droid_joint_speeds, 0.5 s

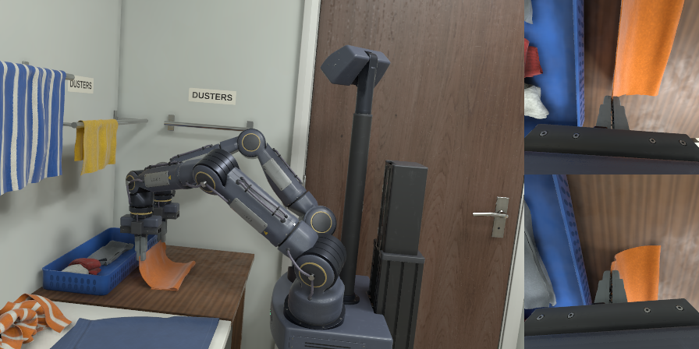R joints -12 45 -13 69 -12 71 97, 575 -200 90, -5 0 -100, -100 0 5, 2. L joints -17 58 14 57 -29 79 -55, 575 6 90, -4 0 -100, -100 0 4, 2. Torso joints 420. Base. Camera 131 1373 552, 8 -99 -13, -99 -9 8

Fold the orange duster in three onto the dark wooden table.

[-0.09, -0.27, -0.04, 0.48, -0.07, -0.38, 0.09, 1.00, -0.05, -0.28, -0.03, 0.54, -0.09, -0.38, 0.22, 1.00, 0.000, 0.000, 0.000, 0.000]
